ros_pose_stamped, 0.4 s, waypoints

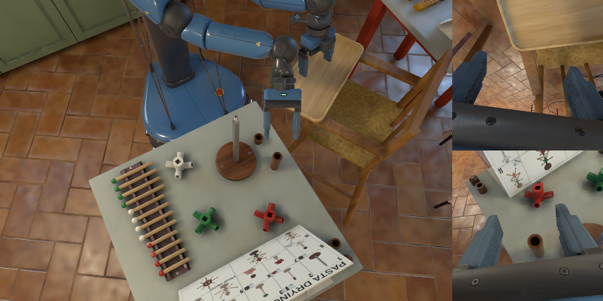R 694 43 997, 75 -43 -50, -50 -87 0, 66. L 513 297 923, 26 -1 -97, -12 99 -4, 94. Base. Camera 980 -258 1859, -34 16 -93, 48 88 -3
right_pose: {position: {x: 0.6939, y: 0.0430, z: 0.9966}, orientation: {x: 0.838, y: -0.225, z: 0.481, w: 0.128}}
right_gripper: {position: 0.0660}
left_pose: {position: {x: 0.5130, y: 0.2974, z: 0.9229}, orientation: {x: -0.061, y: 0.989, z: -0.011, w: 0.131}}
left_gripper: {position: 0.0940}
base: {forward: 0.0000, left: 0.0000, turn_left: 0.000}

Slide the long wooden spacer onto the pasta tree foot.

right_pose: {position: {x: 0.6944, y: 0.0427, z: 0.9178}, orientation: {x: 0.837, y: -0.225, z: 0.482, w: 0.130}}
left_pose: {position: {x: 0.5134, y: 0.2970, z: 0.8470}, orientation: {x: -0.061, y: 0.989, z: -0.011, w: 0.131}}
